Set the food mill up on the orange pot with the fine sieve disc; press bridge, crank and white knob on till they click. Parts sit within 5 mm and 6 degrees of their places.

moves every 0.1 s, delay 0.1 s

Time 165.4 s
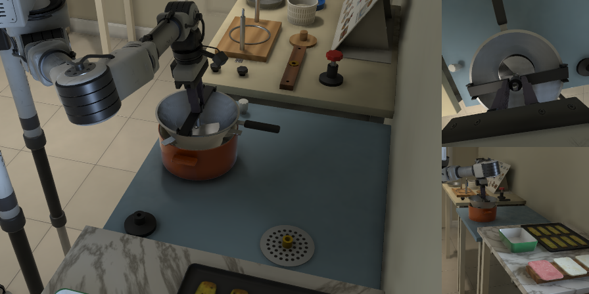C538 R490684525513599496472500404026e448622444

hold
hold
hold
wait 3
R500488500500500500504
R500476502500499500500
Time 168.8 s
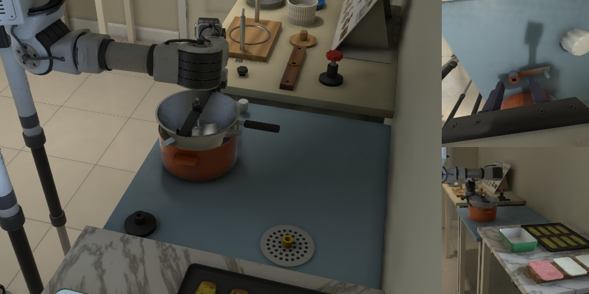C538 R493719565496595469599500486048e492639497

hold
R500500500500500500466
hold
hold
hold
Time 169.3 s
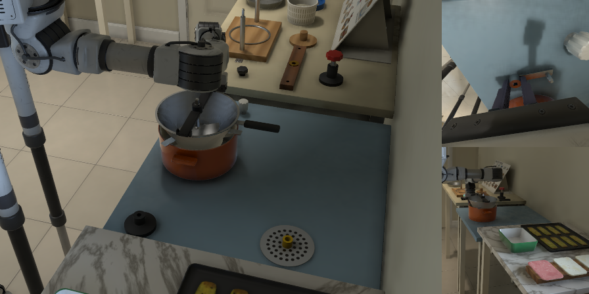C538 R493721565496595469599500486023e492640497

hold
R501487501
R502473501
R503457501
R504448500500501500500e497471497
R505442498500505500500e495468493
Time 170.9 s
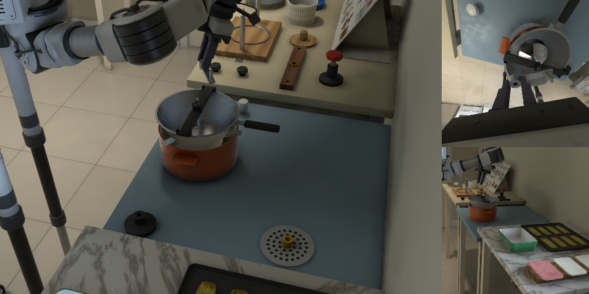C538 R492664540470595497511501401023e465606463

R490508453500537501500
R492518467500525501500
R495521483499514501500
R498516495499505500500
hold
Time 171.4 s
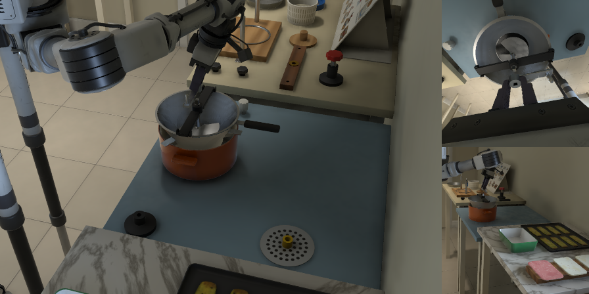C538 R489670525470595509471500404023e450610450

hold
hold
hold
R501506499500498500500
R501511499500497500500
R501514499
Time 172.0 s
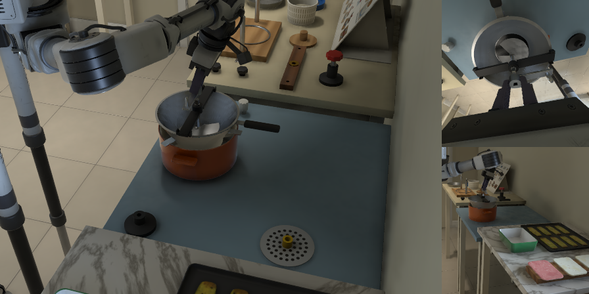C538 R489672525471595509472500404023e450610449

R501512500500499500500e502503500
R500511500
R500512500
R500516499
R499518500
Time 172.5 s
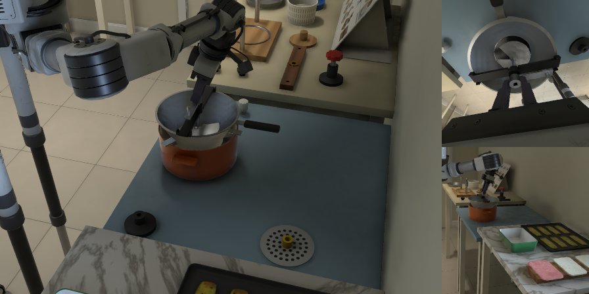C538 R489678525471595509474501403023e452613449

R499519500
R499522500
R499522499
R502502500500500500500
hold
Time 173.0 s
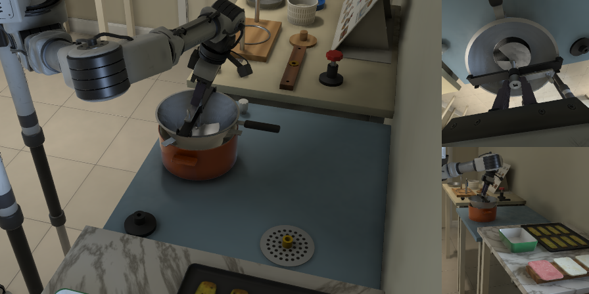C538 R489680525471595507474499403023e453614449

R502502500500500500500
hold
R500502500
hold
R499499500
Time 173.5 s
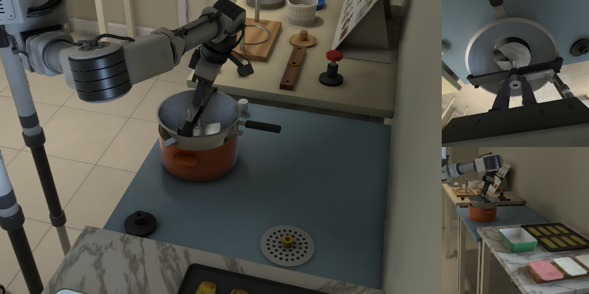C538 R490680525471595507474499403023e453614449

R498495499501500501500
R497493499
hold
hold
hold
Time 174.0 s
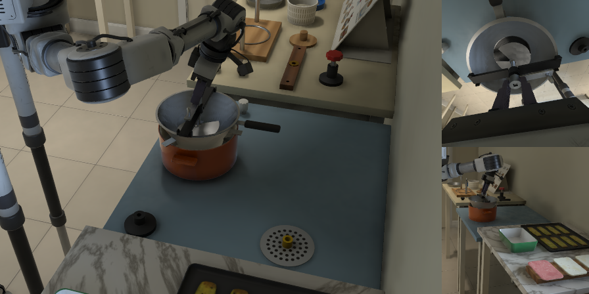C538 R489678525470595508474500403023e452614449

hold
R500501500
R500503500500500500519
R500503500
R500502500
hold
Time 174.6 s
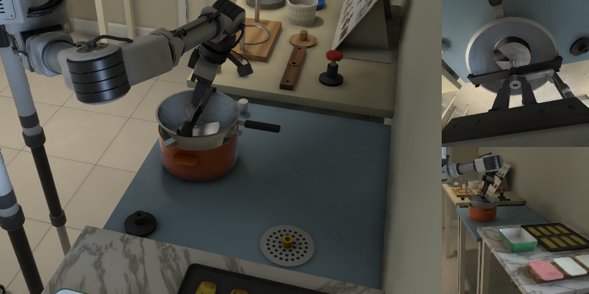C538 R489679525470595508474500403029e452615449

hold
hold
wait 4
R500489500500499500512e498492501
R501479502e500487505
R510480516500495499500
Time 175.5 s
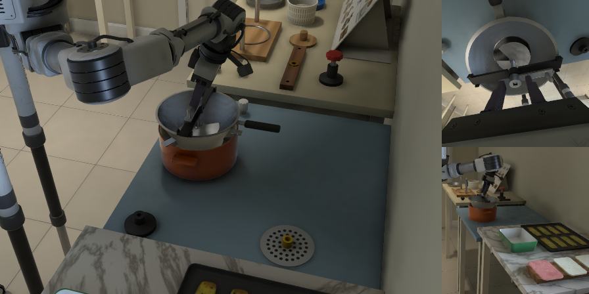C538 R489678525470595508475500403042e452614449

R520490532499490497500
R527503543499484495500
R528511546499481493500e544503539
R527517545500478491500e540506540
R528520545501476490500e536508540
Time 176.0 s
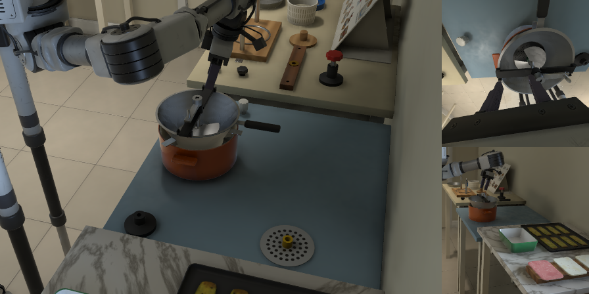C538 R499674540475597501494500400054e467612462

R528523545502474491500e533514538
R528524544503474491500e529516537
R527528543504475491500e525518535
R526531541504477491500
R522536537504481493500
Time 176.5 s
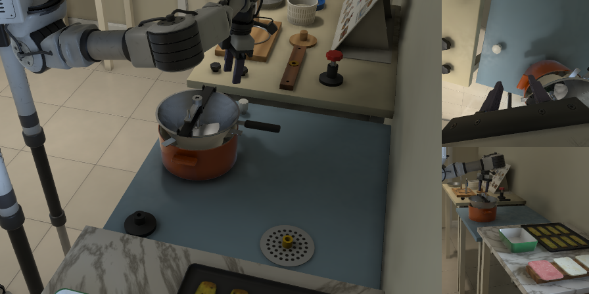C538 R513686563491600497537501407054e483619482

R518539531503485494500
R512536519502490496500e509520515
R506529508502495498500e504514506
R502517501501498499500
R500507500
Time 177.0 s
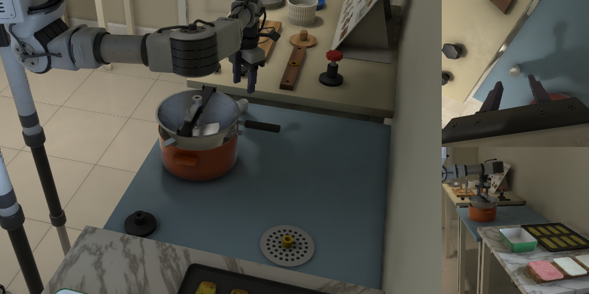C538 R520703576499600500558500418054e490629492

hold
hold
hold
R500509500
R500521500
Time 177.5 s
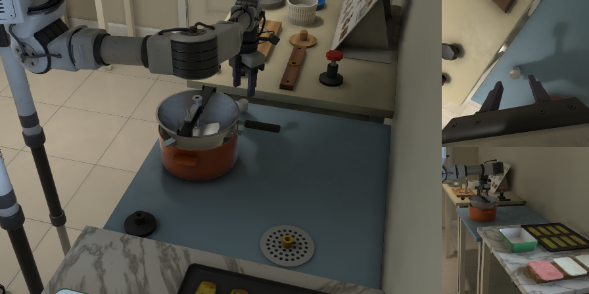C538 R520705576500600500558500419054e490630492

R500535500
R500541501500501500460e502519503
R499533501500501500460
R499518500500500500460
hold
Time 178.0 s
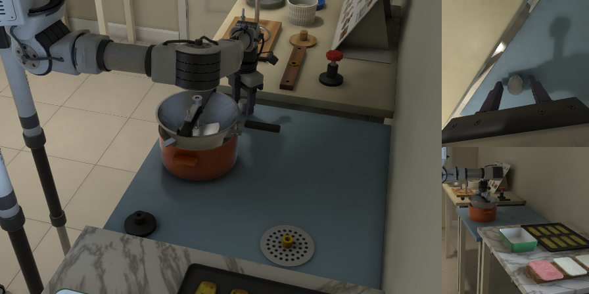C538 R520720576499600500557500418050e491638494

R500501500500500499460
R500500500500500499472
R500500500500500500500
hold
hold
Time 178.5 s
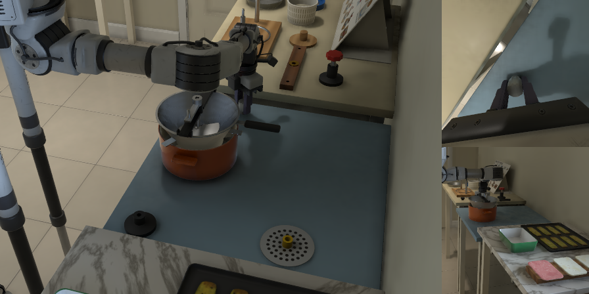C538 R520721576500600500558500418027e491638494

hold
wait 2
R501488497500501500500
R502474492500503500500
R503461482500506500500e492477481
R501455474500509500500e488473474
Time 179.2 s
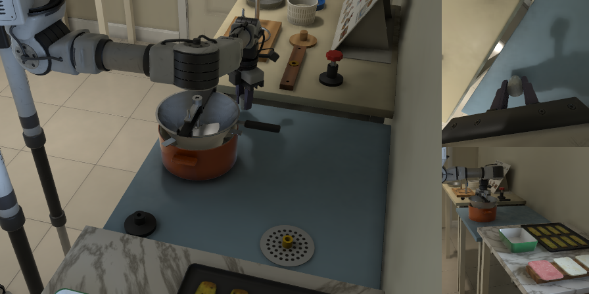C538 R521712573500600500554500416027e490634490

R499453466500512500500e484471470
R495454463500514500500e480473467
R492456461500516501500e476474465
R488457461500517501500e473473466
R485459459499518501500e470474466
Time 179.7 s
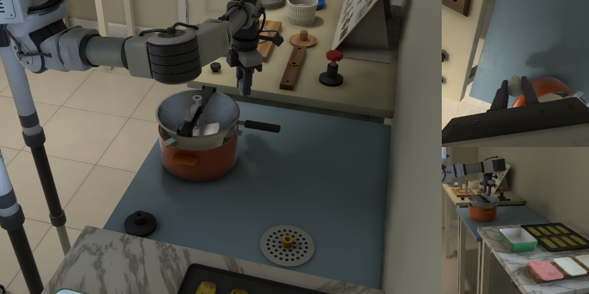C538 R519691556500600501534501406027e482622477

R482461459499518500500e467476467
R479464458500518501500e462477466
R476466458500518501500e460482467
R473468458500518501500e460495466
R470471458499518500500e458500466
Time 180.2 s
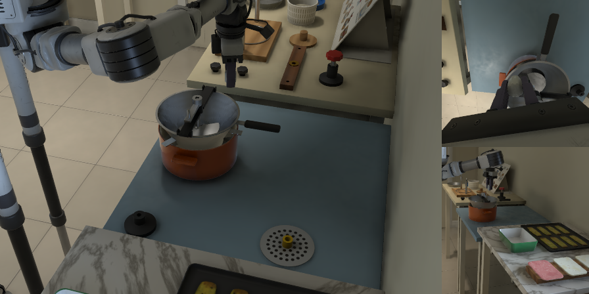C538 R507671533500600501500501400027e460610456

R468475457499517500500e453497469
R465479457500515501500e447494471
R462488458500513501500e444498473
R463498462500510501500e446504476
R474512474500507501500
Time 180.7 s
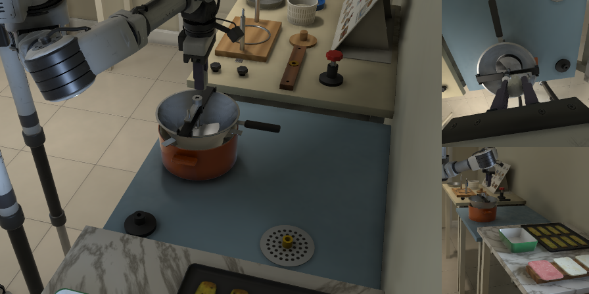C538 R490662514500600500477500403027e439609443

R486520487500504501500
R496516496
R499507499
hold
hold
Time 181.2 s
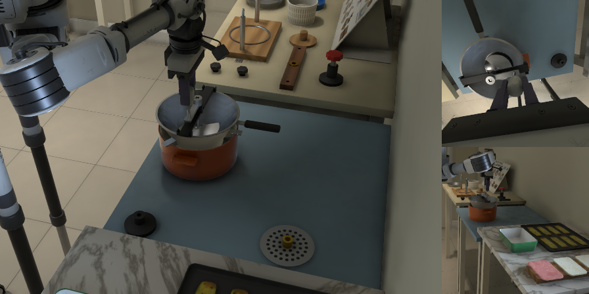C538 R485668509499600500472500404027e428613439

hold
R501506500
R500512500
R500516500
R500516500
R500516500
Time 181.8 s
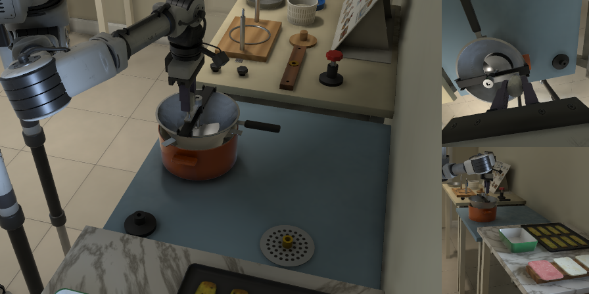C538 R485673509499600500472500404027e429615438

R500517501e502505499
R500517501e503504500
R500516501e503504500
R500517502
R500519502500500500500
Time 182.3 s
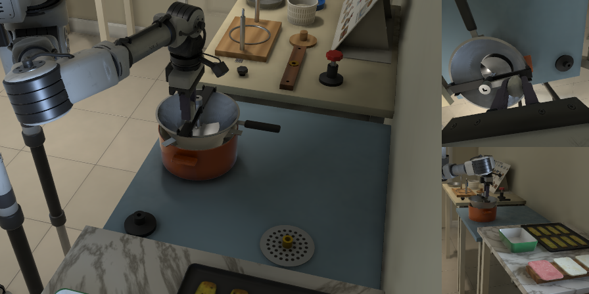C538 R485678509500600501472501404027e430617438

R501520502
R500518502
R500508501
R499496500
R499492499
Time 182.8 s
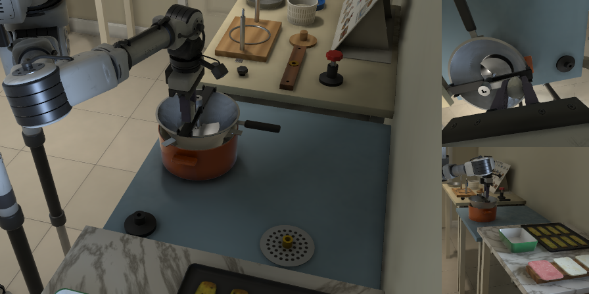C538 R485679509501600501472501404027e429618437

R499489500
R499492500
hold
hold
hold
hold
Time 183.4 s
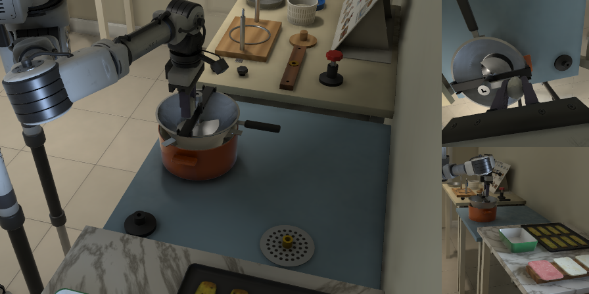C538 R485676509500600500472500404027e429617438

R499504500
R499508500500500500523
R499508500
hold
hold
hold
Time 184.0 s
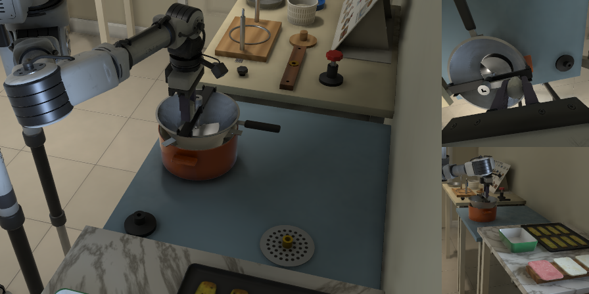C538 R485679509500600500472500404038e429618437

hold
hold
hold
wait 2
R500490500e498493501
R500477500500500500540e496487502
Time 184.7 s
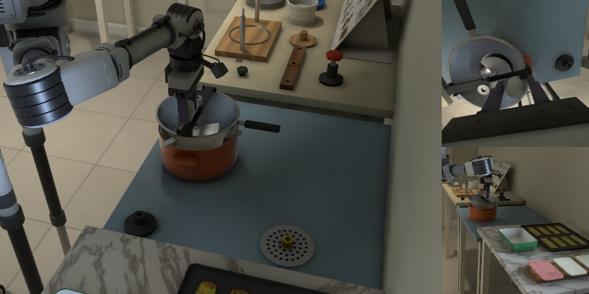C538 R485678509500600500472500404050e429617438

R500463499500500500540e495482504
R500455499500500500540e495481505
R500451499500500500540e496480506
R500452500500500500540e497481506
R500460500500500501533e499484506
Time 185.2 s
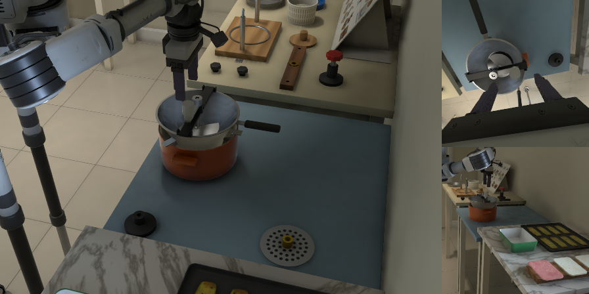C538 R485658509500600500472500404084e427610439

R500471500e499488505
R500484500
hold
hold
hold
